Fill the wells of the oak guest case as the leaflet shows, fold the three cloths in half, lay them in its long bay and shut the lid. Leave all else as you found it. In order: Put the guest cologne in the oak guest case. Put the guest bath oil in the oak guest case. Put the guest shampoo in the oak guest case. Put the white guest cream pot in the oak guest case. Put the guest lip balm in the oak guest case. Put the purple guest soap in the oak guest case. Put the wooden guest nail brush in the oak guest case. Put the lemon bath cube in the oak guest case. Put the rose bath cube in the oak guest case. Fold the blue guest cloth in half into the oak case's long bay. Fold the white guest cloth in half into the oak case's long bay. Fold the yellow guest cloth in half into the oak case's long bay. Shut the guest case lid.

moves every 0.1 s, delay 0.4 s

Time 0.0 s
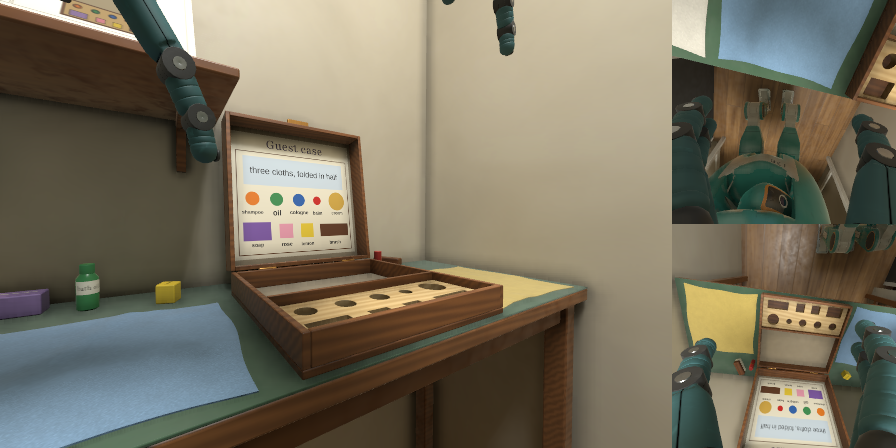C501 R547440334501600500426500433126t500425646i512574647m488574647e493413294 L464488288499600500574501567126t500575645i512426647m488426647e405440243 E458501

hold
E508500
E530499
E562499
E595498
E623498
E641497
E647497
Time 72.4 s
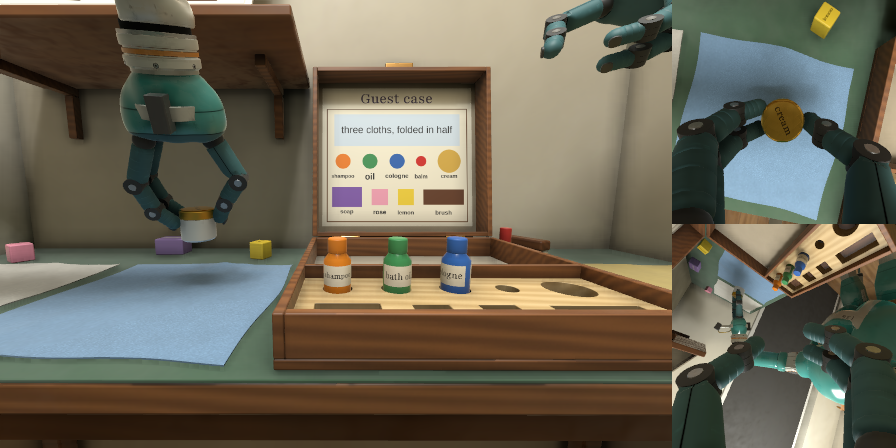C506 R566466326424561478551535421036t500473646i512526647m488526647e624471279 L465506330494591542599501512031t500524645i512476646m488476646e395453291 E500507

R509516514496511490500 L538495492499507500500
R509515515496511490500 L538496493499506500500
R510515515496511491500 L538496494500506500500
R510515515496511491500 L539496495500507500500
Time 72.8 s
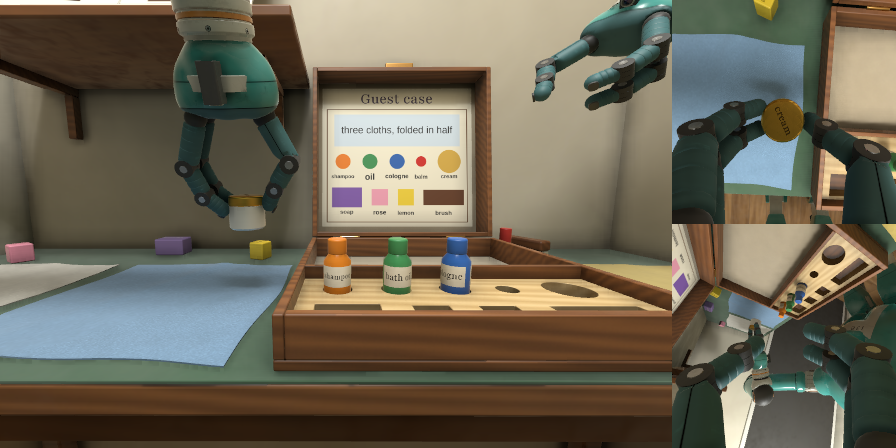C506 R569472333429569485542524412036t500473646i512526647m488526647e624470279 L479503326500592539600500499031t500524645i512476646m488476646e403451297 E500507

R510515515496511490500 L539496495499507500500e534496509
R511514516497511490500 L539497494499506499500e535493506
R513514516499510489500 L539497494499506499500e534495505
R514513517499510489500 L539498494499506500500e534500505
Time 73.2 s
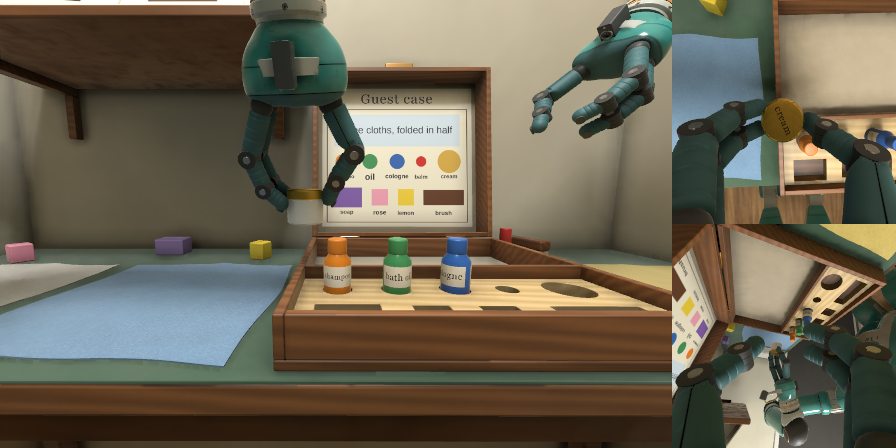C506 R574480339437577490530512405036t500473646i512526647m488526647e623469280 L496502323503593538599501490031t500524645i512476646m488476646e417451303 E500507

R514512518499510489500 L539498495500506500500e534499503
R514514518499510489500 L538500494500506500500
R513514518499511489500 L539500493499506499500
R511514518499511489500 L539502492499505499500
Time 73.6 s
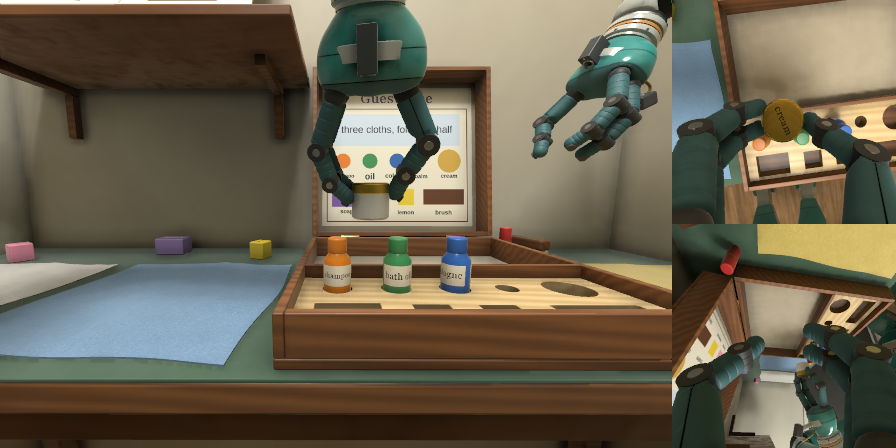C506 R579486346449586496516505401036t500473646i512526647m488526647e621468282 L513500321507593536598500480031t500524645i512476646m488476646e432449306 E500507

R508515518499510489500 L538504492500503500500
R503517517499507490500 L537508491501503500500
R498519516500503491500 L536511491501503500500
R491519515500498494500 L533514493500502500500
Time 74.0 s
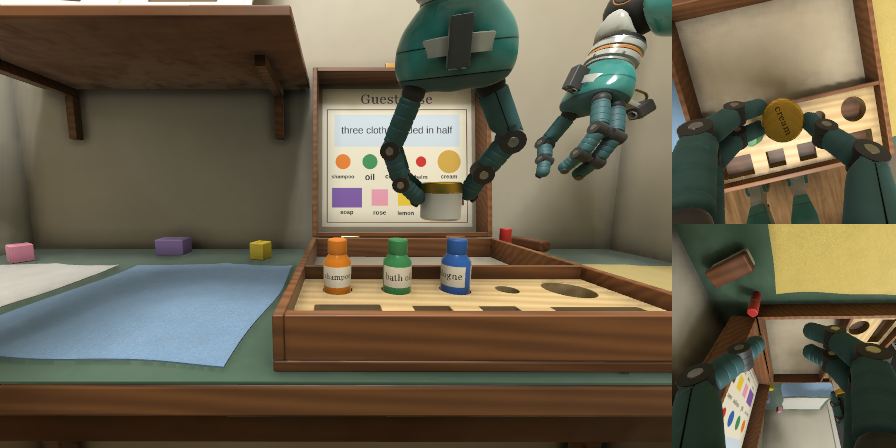C506 R586492354463593501500501400036t500473646i512526647m488526647e618467285 L530500318510594534596500472031t500524645i512476646m488476646e448449307 E500507

R484519513500494496500 L531516494500502499500
R482518511500494497500 L524518495500502499500
R483514509500495498500 L518519497
R486511506500496499500 L512518499
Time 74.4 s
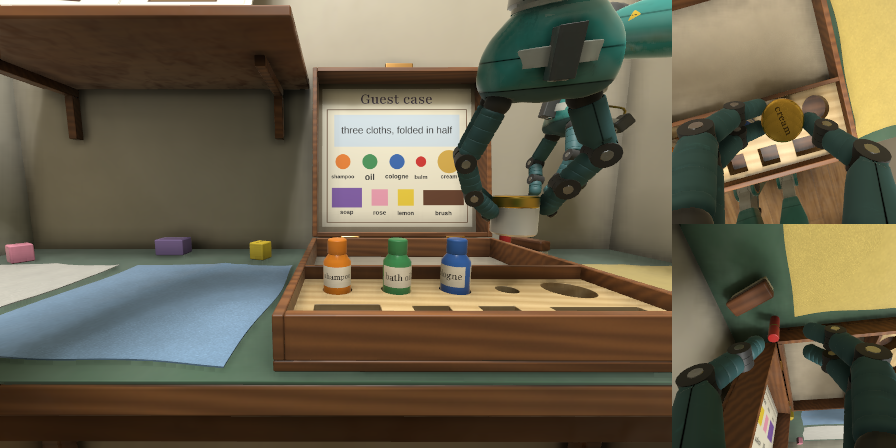C506 R586500361476597502492500400036t500473646i512526647m488526647e613467290 L546504314511593534595501468031t500524645i512476646m488476646e464450305 E500507

R489508504501497499500 L508515499
R494505503 L504509499
hold
hold
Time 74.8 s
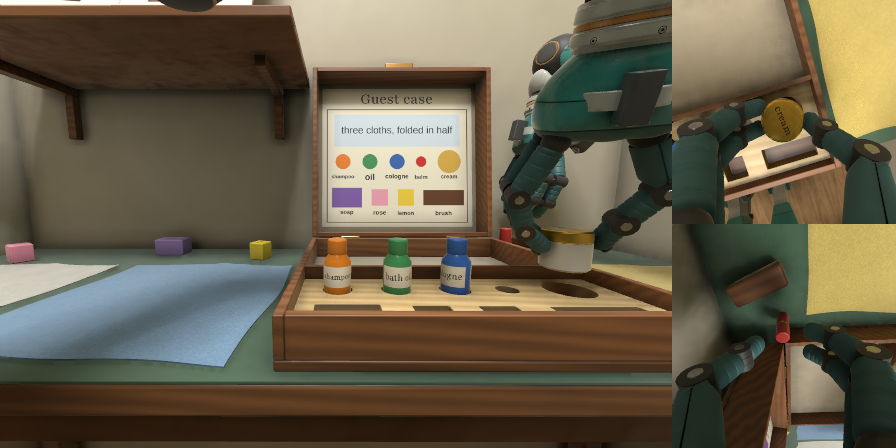C506 R579507366480598499501500400036t500473646i512526647m488526647e606470295 L556512312512593533594500466031t500524645i512476646m488476646e474455302 E500507

hold
hold
R499503499 L499501500499500502500
R497507499 L499502501498500503500
R497510500499500500500 L500501501498500502500
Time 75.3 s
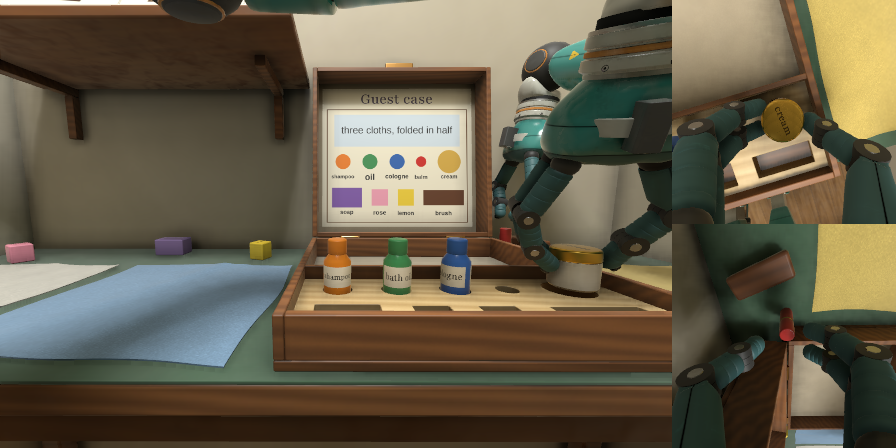C506 R577509367481598500503501400036t500473646i512526647m488526647e604471297 L558515312512593534594500466031t500524645i512476646m488476646e476457302 E500507

R497512500 L500501500
R497512500
R497511500500499500500
R498509500
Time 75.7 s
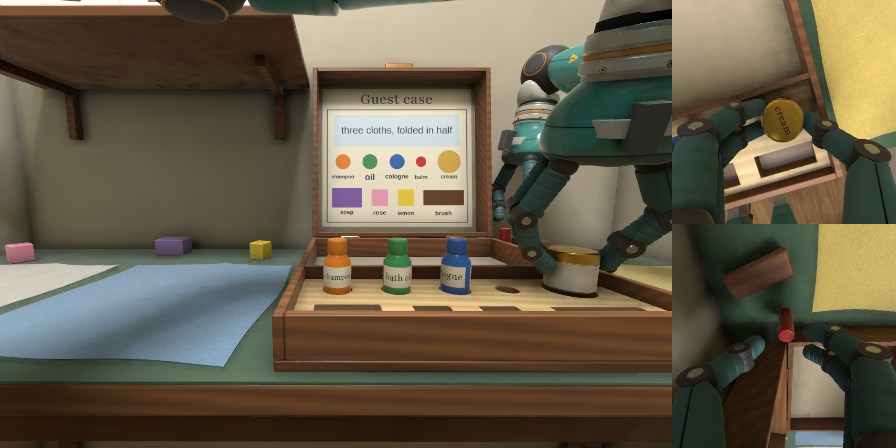C506 R576511367481598500503500400036t500473646i512526647m488526647e605471296 L557516313510594532594502466031t500524645i512476646m488476646e477457302 E500507

R499508500 Lt500487496m500511497
hold
hold
hold
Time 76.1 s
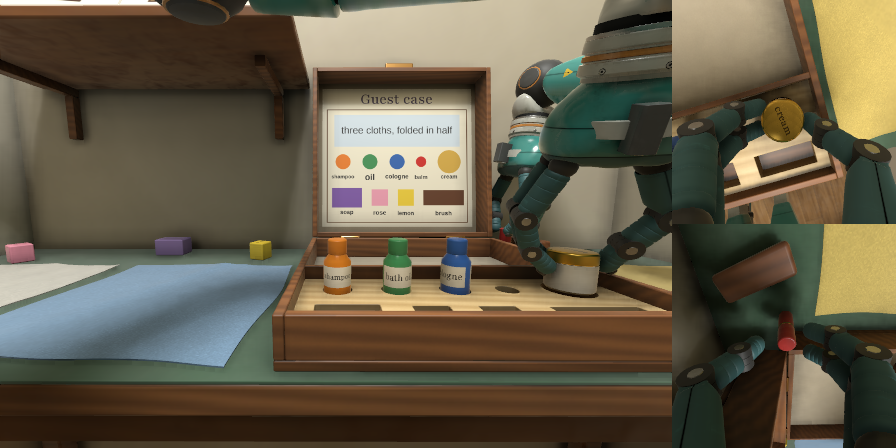C506 R575516367481598499503500400036t500473646i512526647m488526647e604474297 L557516312510594531594502466031t500524645i512476646m488476646e477458301 E500507

L500500500
R500500500 L500502500
L500503500
L500503500
L500503500
L500504500
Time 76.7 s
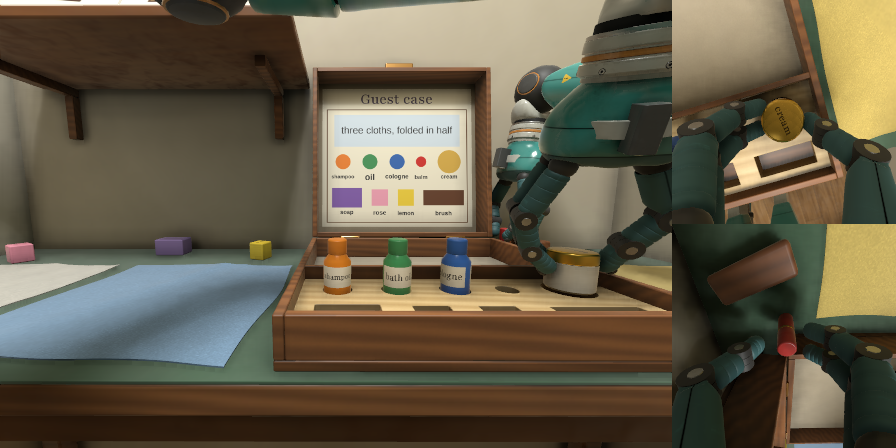C506 R575518367481598499503500400036t500473646i512526647m488526647e604475297 L557516312510594532594502466031t500524645i512476646m488476646e477458302 E500507

L500504499
L500503499
L500502500
hold
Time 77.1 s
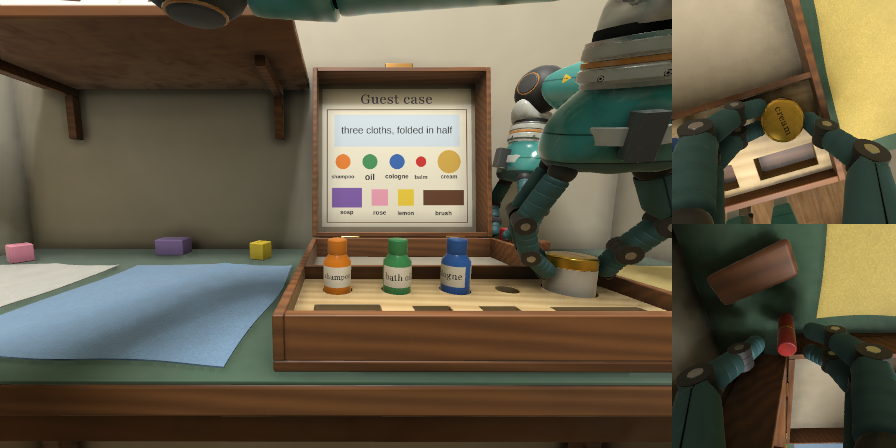C506 R575518367481598499503500400036t500473646i512526647m488526647e604475297 L557517313510594532594502466031t500524645i512476646m488476646e477458302 E500507

hold
hold
Rt500505500i500495500m500495500 Lt500493499i500505499m500506499
Lt500500501i500501500m500501500
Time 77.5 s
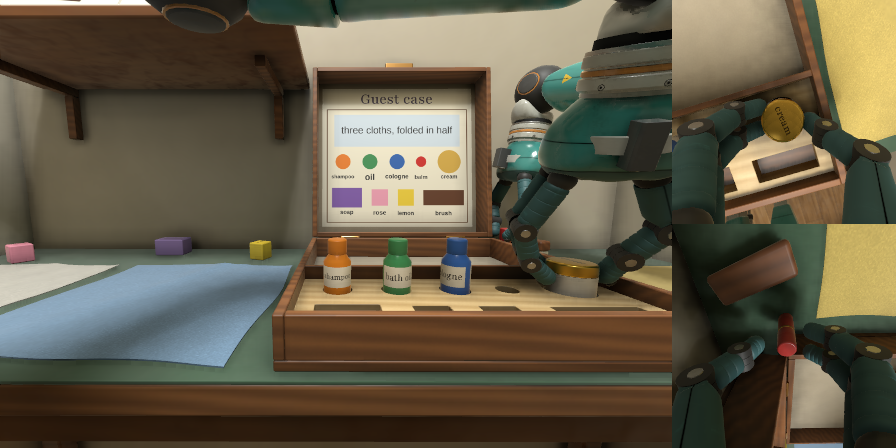C506 R575518367481598499503500400036t500473646i512526647m488526647e604475297 L557519312510594532594502466031t500524645i512476646m488476646e477459302 E500507

Rt500506500i500495500m500495500 Lt500501500i500498500m500498500
Rt500505500i500495500m500495500 Lt500502499i500497500m500497500
Rt500505500i500495500m500495500 Lt500503499i500496500m500496500
Rt500505500i500495500m500495500
Rt500505500i500495500m500495500
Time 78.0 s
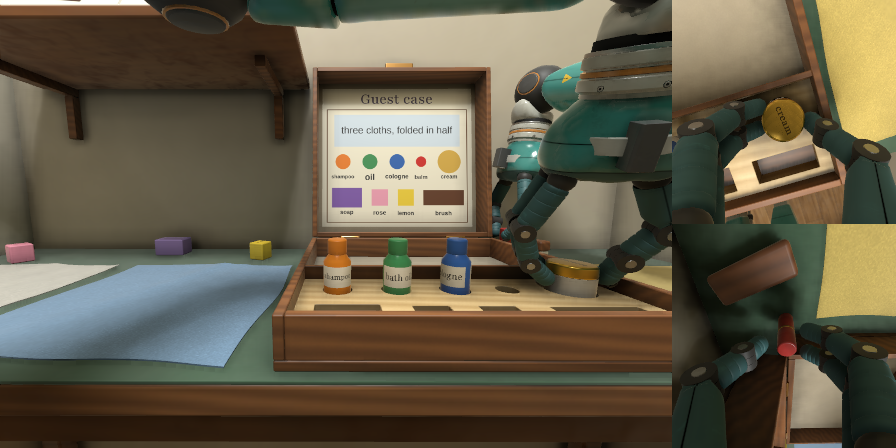C506 R575518367481598499503500400028t500477646i512522647m488522647e604475297 L557519312510594531594502466033t500526646i512476646m488475646e477459302 E500507

Rt500505500i500495500m500495500 Lt500502500i500498500
Rt500505500i500495500m500495500 Lm500499500
Rt500505500i500494500m500495500
Rt500500499i500499500m500494500 Lt500501501
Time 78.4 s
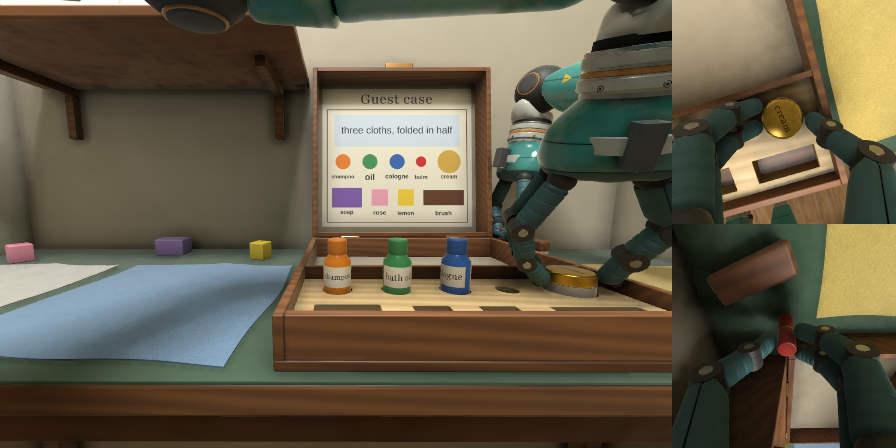C506 R575518367481598499503500400017t500483646i512517647m488517647e604475297 L557519312510594531594502466040t500529645i512472646m488472646e477459302 E500507

Rt500504498i500497498m500497499
Rt500509496i500494497m500495497
Rt500512496i500492497m500495497
Rt500509497i500494498m500496498
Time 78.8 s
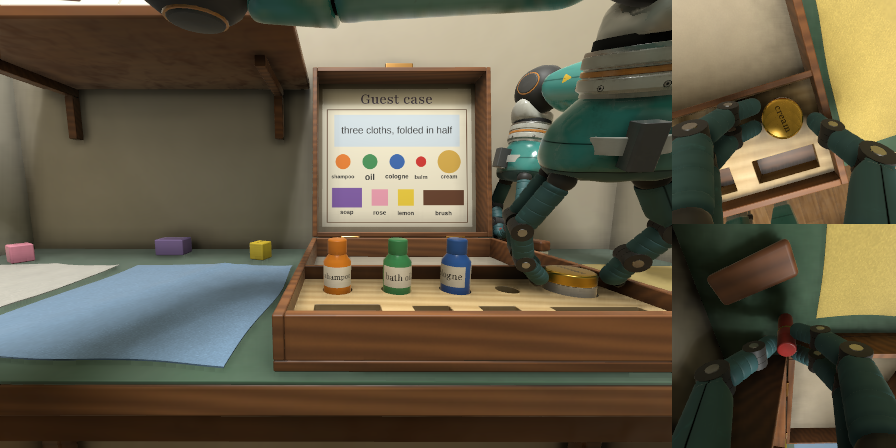C506 R575518367481598499503500400010t500486646i512513648m488513647e604475297 L557519312510594532594502466043t500530645i512470646m488471646e477459302 E500507

Ri500493498m500495498
Ri500493497
hold
Ri500492497m500494498
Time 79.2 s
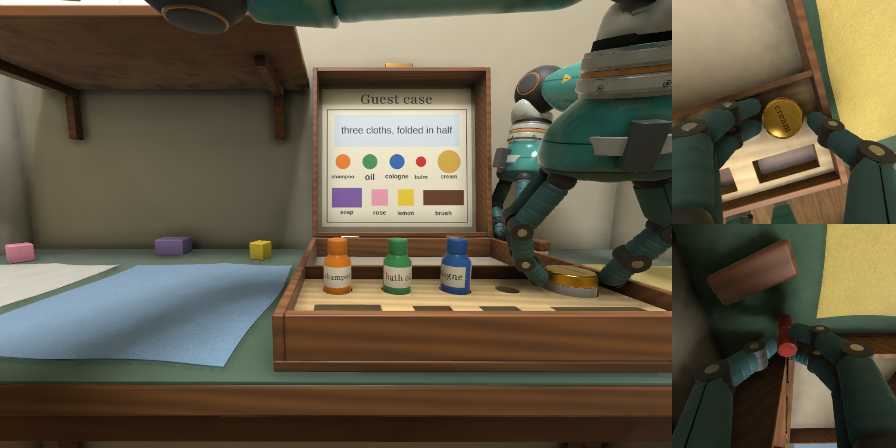C506 R575518367481598499503500400008t500487645i512513647m488512647e604475297 L557519312510594531594502466043t500531646i512470646m488471646e477459302 E500507

Rt500508496
Rt500509496
Rm500494497
Rm500493497
hold
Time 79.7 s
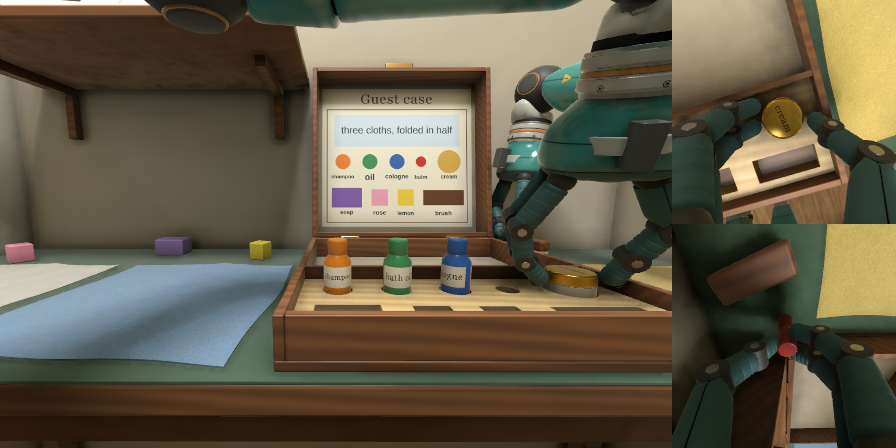C506 R575518367481598499503500400008t500487646i512513647m488512647e604475297 L557519312510594531594502466043t500531646i512470646m488471646e477459302 E500507

Ri500491497
hold
hold
Rt500510496 L500492500
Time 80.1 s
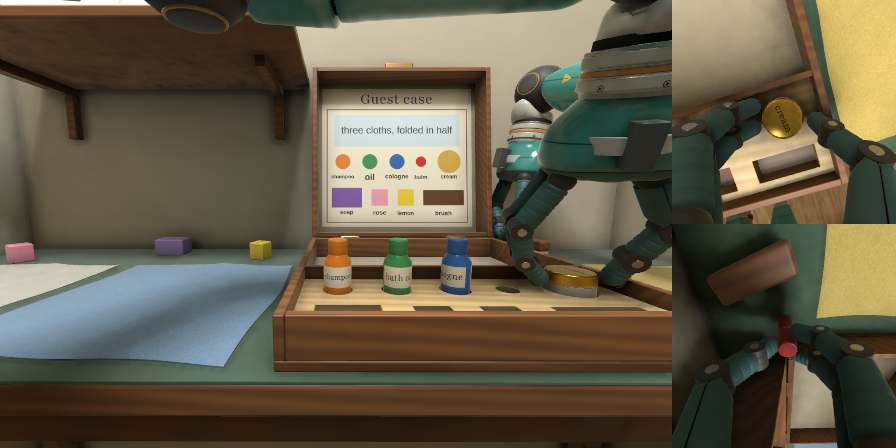C506 R575518367481598499503500400008t500487645i512513647m488512646e604475297 L557519312510594531594502466043t500531646i512470646m488471646e477459302 E500507

Rm500493497 L499484500
L497476500
L494472500501499500500
L483473502501498500500
L475479503502497499500
L481488503
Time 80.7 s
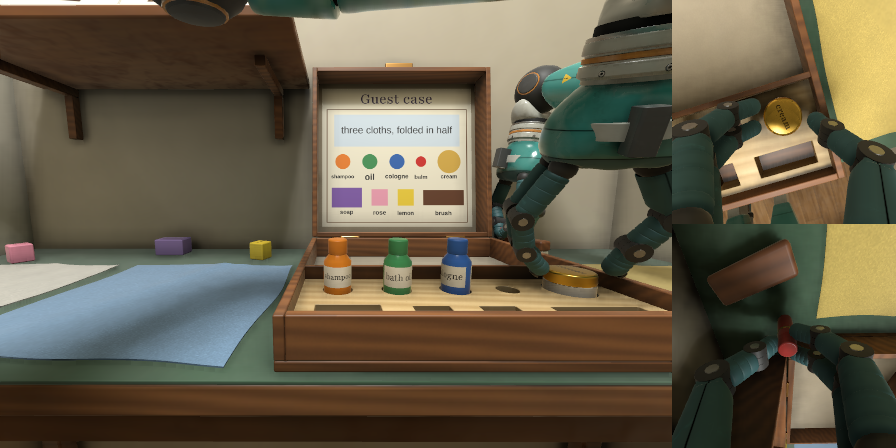C506 R575518367481598499503500400008t500488645i512513647m488512646e604475297 L557514312510594531594502466043t500531646i512470646m488471646e477456301 E500507

L493496501
R501500500
L500501500
L497500501t500504500i500496500m500495500
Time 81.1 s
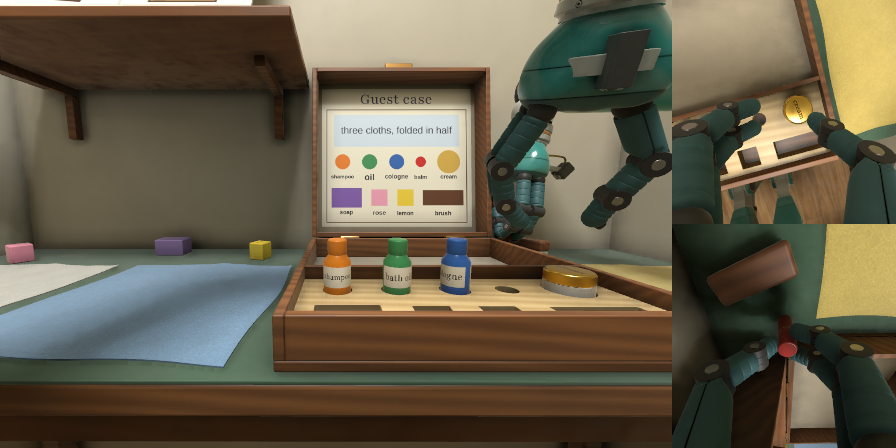C506 R575518367481598499503500400008t500488645i512513647m488511646e604475297 L551505313510594534595502469043t500531646i512470646m488471646e471451303 E500507

L484496503500498500500t500512500i500488500m500487500
L470493505501497499500
L462493506502497499500
L460495506502497499500
